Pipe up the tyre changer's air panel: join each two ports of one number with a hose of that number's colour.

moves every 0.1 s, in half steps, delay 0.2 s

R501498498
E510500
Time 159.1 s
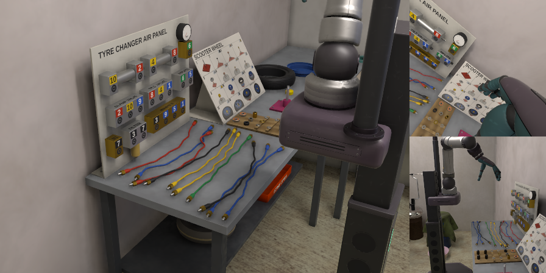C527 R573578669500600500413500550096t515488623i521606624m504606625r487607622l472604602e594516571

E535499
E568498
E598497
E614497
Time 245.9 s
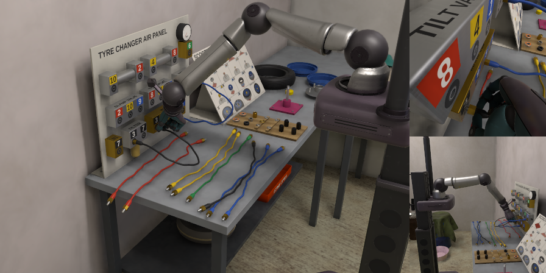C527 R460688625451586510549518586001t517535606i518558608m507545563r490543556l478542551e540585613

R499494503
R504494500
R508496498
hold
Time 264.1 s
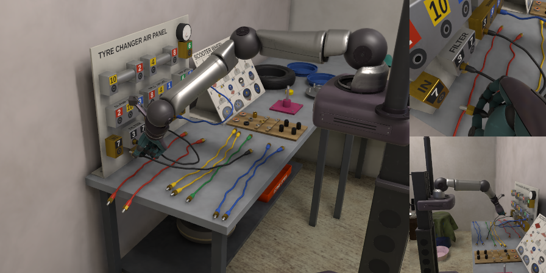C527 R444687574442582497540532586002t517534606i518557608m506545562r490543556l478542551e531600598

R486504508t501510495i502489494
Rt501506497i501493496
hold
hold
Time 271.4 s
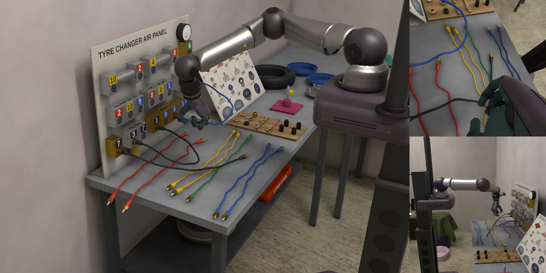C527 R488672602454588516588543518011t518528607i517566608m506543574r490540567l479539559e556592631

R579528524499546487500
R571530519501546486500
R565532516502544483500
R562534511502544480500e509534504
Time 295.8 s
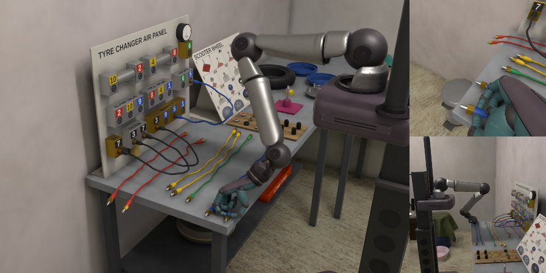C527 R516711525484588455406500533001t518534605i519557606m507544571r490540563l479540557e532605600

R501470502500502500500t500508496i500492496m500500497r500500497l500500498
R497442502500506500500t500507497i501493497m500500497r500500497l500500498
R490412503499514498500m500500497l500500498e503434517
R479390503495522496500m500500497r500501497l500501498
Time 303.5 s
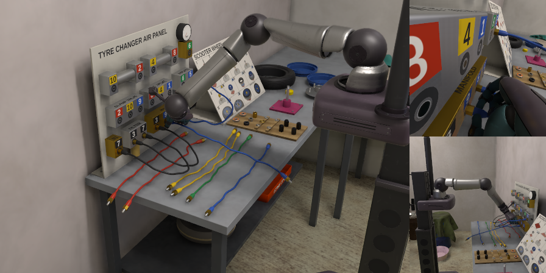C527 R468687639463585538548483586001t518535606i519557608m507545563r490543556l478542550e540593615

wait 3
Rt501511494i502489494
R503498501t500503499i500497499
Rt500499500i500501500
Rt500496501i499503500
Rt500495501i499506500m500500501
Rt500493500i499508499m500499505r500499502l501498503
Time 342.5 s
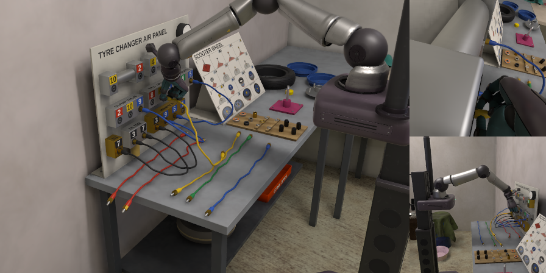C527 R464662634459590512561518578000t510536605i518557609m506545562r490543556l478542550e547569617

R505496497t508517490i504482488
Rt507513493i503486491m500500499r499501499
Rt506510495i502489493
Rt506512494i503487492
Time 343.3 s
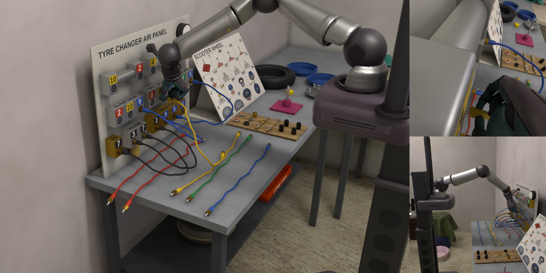C527 R465662633459590512560518578001t512535606i519556609m506545562r490544555l478542550e547569617

R496496505t506519488i504481486
R490496506t505516491i503484489m500500499
R486496508
R483496510t507517490i504482488
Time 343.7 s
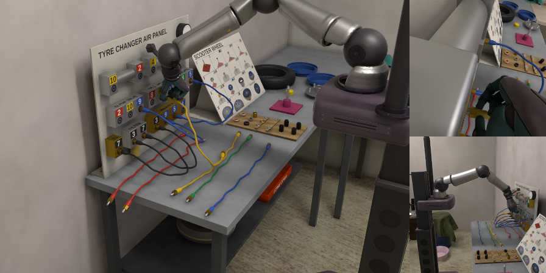C527 R465662633459590512561517578001t512535606i519557609m506545563r490543555l478542550e547569617

R478494510t507519489i504480486m500500501
R480494509t510520488i505478484
hold
Ri505478484
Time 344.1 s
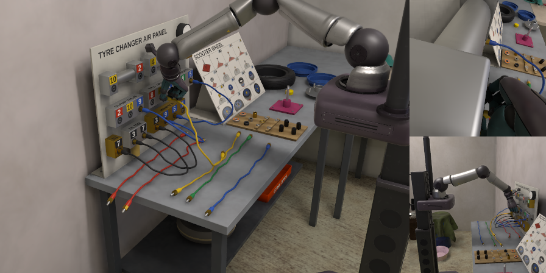C527 R464662634459591512561517577000t509536605i518557609m506545562r490543555l478542550e546570617

hold
hold
R480494509
R478494510
R476494511
R476494514
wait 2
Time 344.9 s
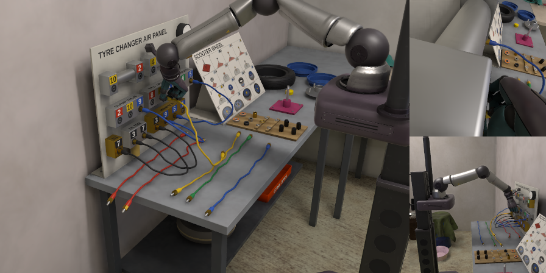C527 R464662634459591512561517577000t509536605i518557609m506545563r490543555l478542550e546571616

hold
hold
hold
R491496508
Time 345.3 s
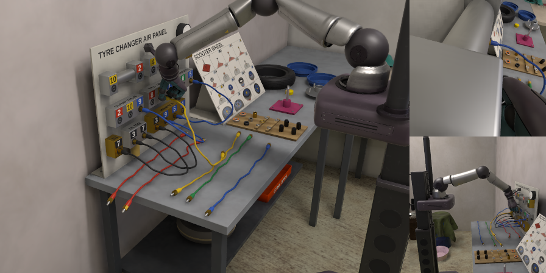C527 R463662634459591512561517577000t510536605i518557609m506545563r490543555l478542550e546571616

R498496504
R503498501
R507498500
hold
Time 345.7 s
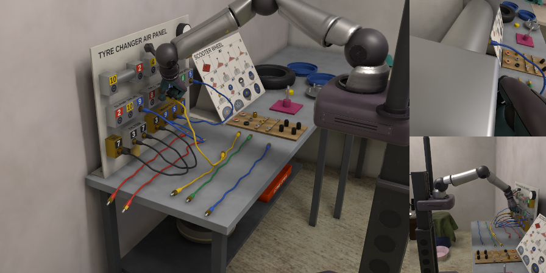C527 R463662634459590512561517577000t511536605i518557609m506545563r490543555l478542550e546570616

R505496501
hold
hold
R504498500
R506498499
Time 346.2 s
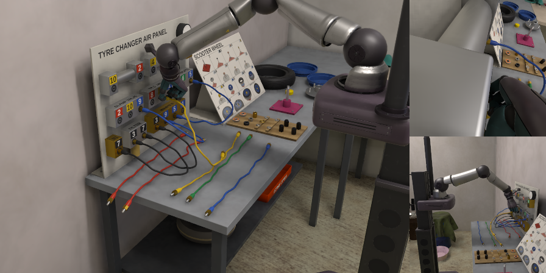C527 R464662634459590512561517578001t512535606i519556609m506545563r490543555l478542550e547569617

hold
hold
R503498501
hold
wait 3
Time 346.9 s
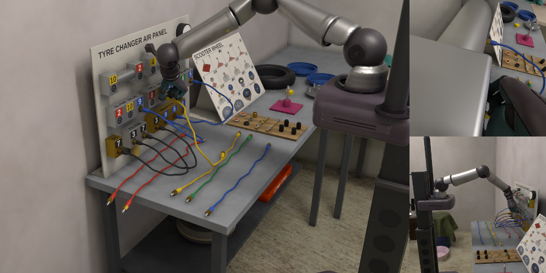C527 R464662634459590512561517578001t512535606i519556609m506545563r490543555l478542550e547569617

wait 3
Rt506520488i504480486
R503498501500500500500t503510495i502489494
Rt500499500i500499500
Rt500497500i500502500
Rt500495500i499504499
Rt502492501i499510499m500499503r500498502l500498502
Rt504492502i499509499m500500506r500499503l500499503
Rt504498500i499505499m500500506r500498507l501498506
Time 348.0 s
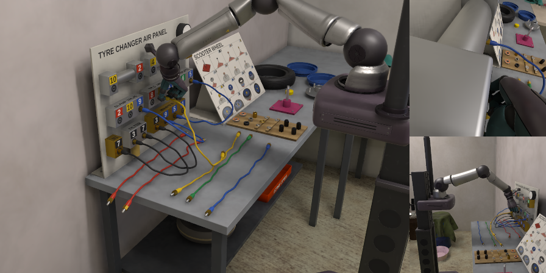C527 R464662634459591512561517578006t512531606i518559609m506545563r490543555l478542550e547569617

Rt503502499m500500506l501499504
Rt502503499i500499500m500499505r500499503l501498503
Rm500499504r500500502l501499503
Rr500500502
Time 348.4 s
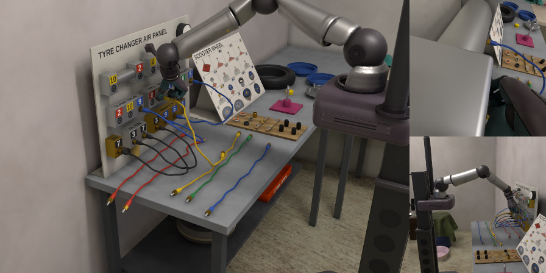C527 R464662634459590512561517578013t516527606i517566608m506544571r490540562l479540556e547569617

Rr500500502l500500502
R511494496m500500501r500500502
R524486489499502498500r500500502l500500501
R543476475499506498500
R563470461498514497500
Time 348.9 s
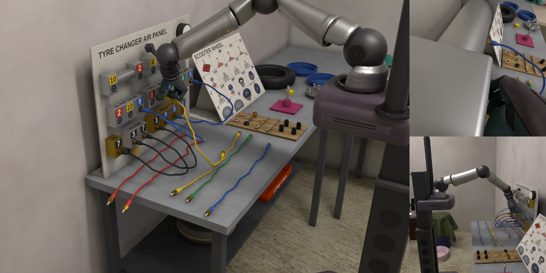C527 R464662634459590512561517578011t517528606i517566608m506544574r490540565l479539559e547569617

R577476449498524497500
R581488444499534498500
R582504441499542498500
R583516443500544500500
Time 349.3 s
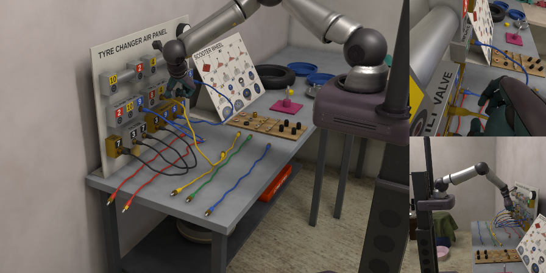C527 R473657628461591514566517573011t517528606i517566608m506543574r490540566l479539559e550563617

R591528445502546499500
R597538448503544501500
R603550454504544500500
R601560460505544497500
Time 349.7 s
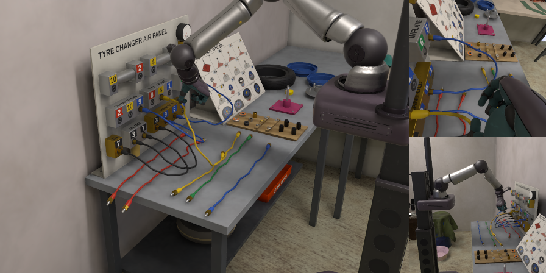C527 R487660618466591523582517554011t517528606i517566608m506543574r490540566l479539559e551560616

R592570467506544494500
R577576474507544492500e475562505
R561586481508544493500
R541596488509544492500
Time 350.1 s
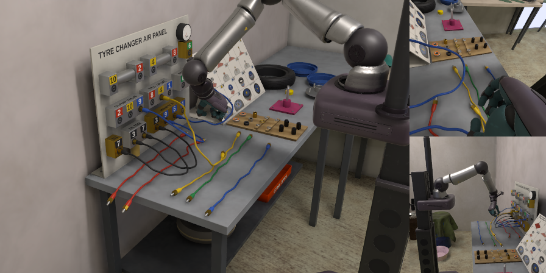C527 R503668612473590533593515534011t517528606i517566608m506543574r490540566l479539559e549563617

R525604495509544492500
R510610501509540488500
R503600510508534486500
R499584514505526485500
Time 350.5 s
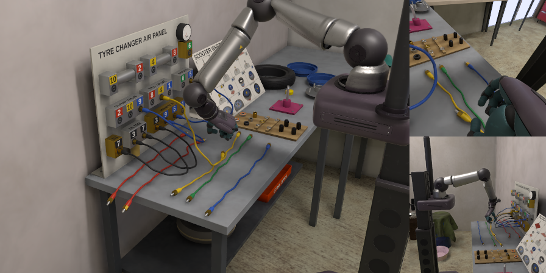C527 R513686609489589544599509506011t517528606i517566608m506543574r490540566l479539559e544577616

R498554513503516489500
R501528509
hold
hold
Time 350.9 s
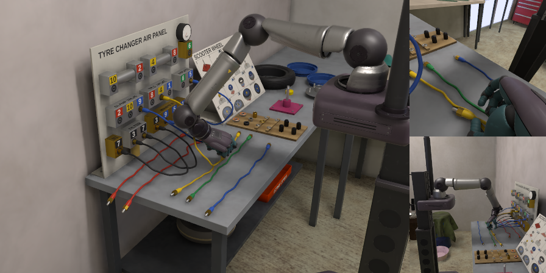C527 R514701611505587548599501488011t517528606i517566608m506543574r490540566l479539559e539594612

hold
R503510512498502501500
R504524523
R506532531497502502500
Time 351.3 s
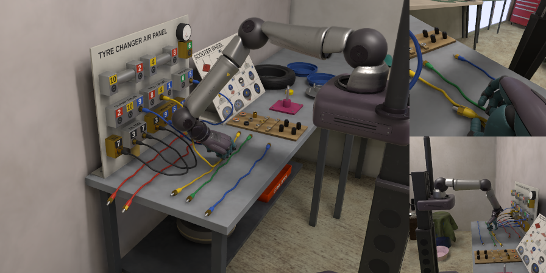C527 R514702612506587548599500488011t517528606i517566608m506543574r490540566l479539559e538596612

R505532529497502502500
R499520522
R493510511
R485500506500500500500
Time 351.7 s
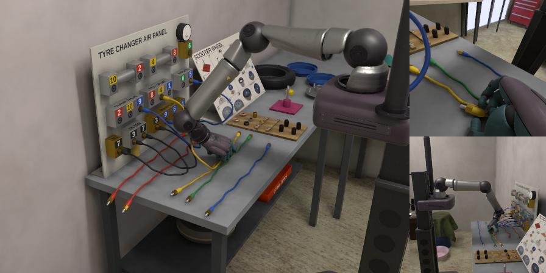C527 R514708616506588546599500486011t517528606i517566608m506543574r490540566l479539559e539599613

R485500502
R489504502
R496508500
hold
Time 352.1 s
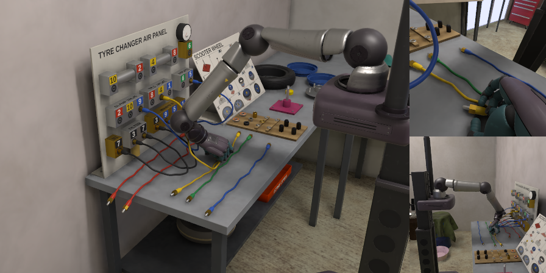C527 R512709617506588546599500486011t517528606i517566608m506543574r490540566l479539559e539601612

hold
hold
Rt500505500
hold
hold
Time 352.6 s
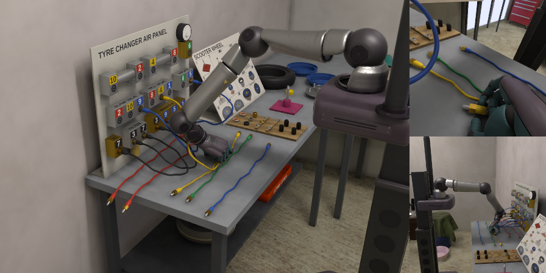C527 R511709617506588546599500486011t517528606i517566608m506543574r490540566l479539559e539602612

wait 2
Rt500498500
Rt501500498i501495498m500500499r500500499
Rt501506496i502490496m500500497r500500497l501501498
Rt502513493i503486493l501500497
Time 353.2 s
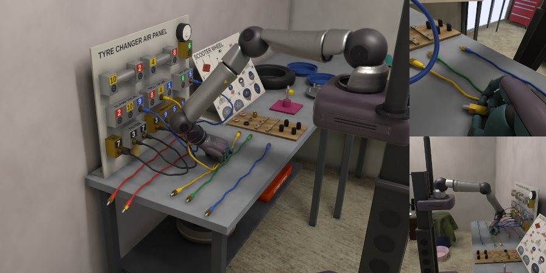C527 R511709617506588546599500486007t517533606i517566608m506543574r490540566l479539559e539602612

Rt501513494i502487494m500500497r500500497l501500497
Rm500500497r500500497l501500497
Rm500500497
Rt501512494i503486493m500500497r500500497l500500498
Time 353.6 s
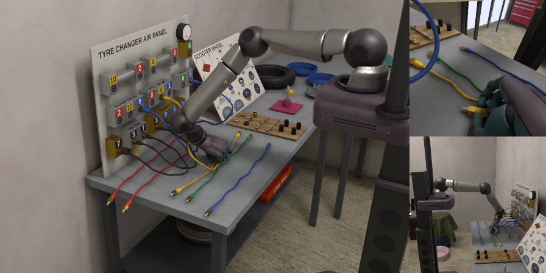C527 R511710617506588546599500486001t518536604i519562607m506544571r490540563l479539557e539603612

Rm500500497r500501497l500500498
Rt501513493m500500497l500500498
hold
Ri500486492m500500497r500501498l500501499
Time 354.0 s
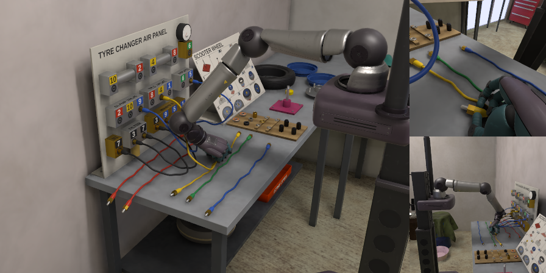C527 R511710617506588546599500486000t518537605i519561607m506544568r490540560l479539554e539603611

hold
hold
Rt502514492i503485491m500501499r499501499l500501499
hold
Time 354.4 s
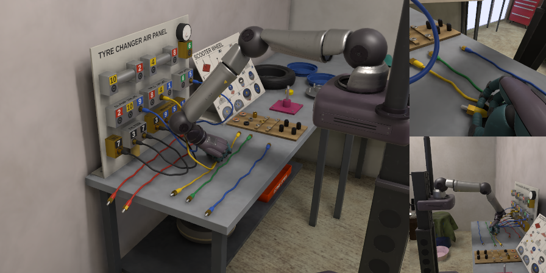C527 R511710617506588546599500486000t518537606i518560608m506544564r490542557l479540552e539603612

R503490498499500503500
R509472495496500509500
R514452480492498514500
R521438453490498515500
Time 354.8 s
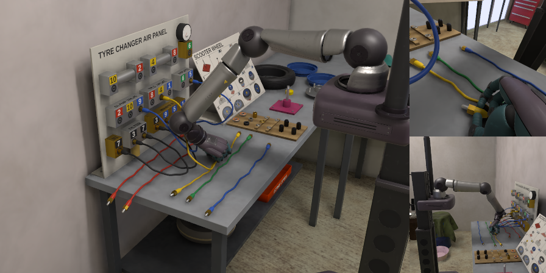C527 R511709617506588546599500486001t518537606i518560608m506545563r490542556l478541551e539602612

R517430425492490514500t501510494i502489494m500501500r500501499l500501499
R505430405496480509500t500505497i501493497
R487424406500470507500
R476416422504462507500
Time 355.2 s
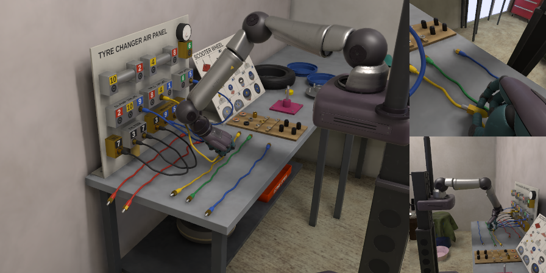C527 R514700611498591542599508488001t518537606i518560608m506545563r490543556l478541551e542590616

R468404445505456509500t501507496i502493496
R467394463505454509500
R462388478503454510500t500506497i501494497e515414482
R455382487504454507500t501508496i501492496e522416485
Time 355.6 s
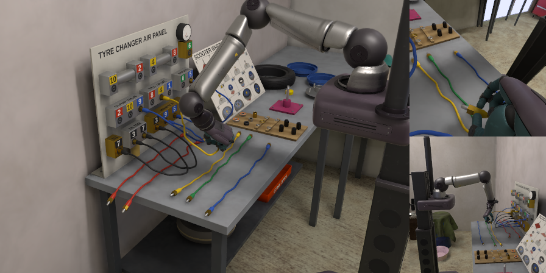C527 R509686596484590541599513509001t518536606i518560608m506545563r490543556l478542550e539578610

R449382500505454504500t501509495i501491495
R445382509505454501500t501511494i502489494
R441386522505454501500t501513493i502488493
R440390537504454500500t502514492i503487492
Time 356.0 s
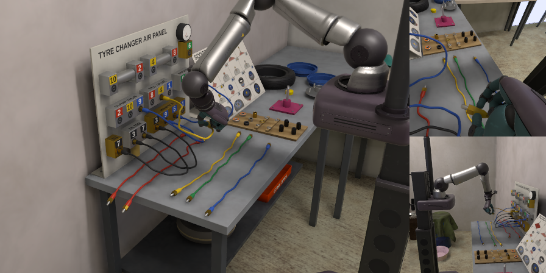C527 R501666593469588537592517536002t518536606i518560608m506545563r490543555l478542550e542563607

R440398556503452501500t502515491i503486491
R442406571501452502500
R439416579499452503500i498485491
R436428581498454504500
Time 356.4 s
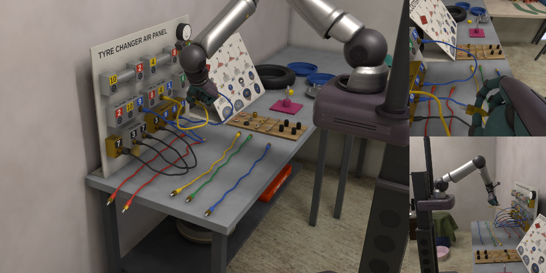C527 R490647598460587529578516561001t518537606i523560608m506545563r490543555l478542550e549551607

R428444579497456502500
R417462576496462500500e515516530
R418484566495472496500
R425504550496486493500
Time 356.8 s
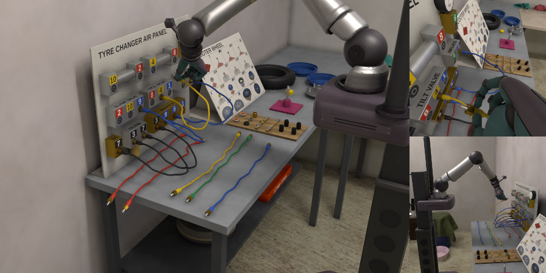C527 R478634611453587515558518580001t518536606i524559608m506545563r490543555l478542550e558544612

R448512530496496493500
R473510513t503516490
hold
hold
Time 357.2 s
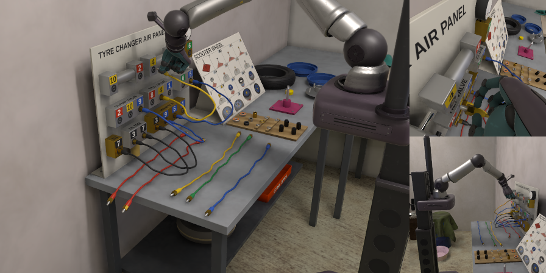C527 R464633621455589507549518586001t518536607i524559608m506545563r490543555l478542550e555551614

hold
R503498501
hold
R503498501500506500500t504516490
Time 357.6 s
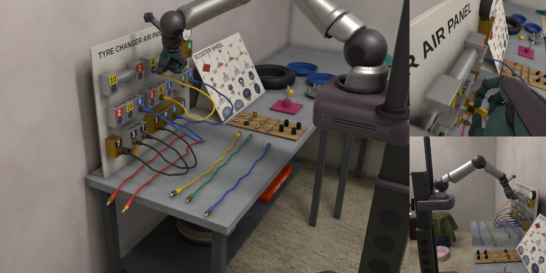C527 R463634621455589507549518585001t518536607i524559608m506545563r490543555l478542550e554552614

R502500499501516497500
R503502498500524496500
R502502496497530495500
R502502499497528495500
R498500501t505516489i498485490
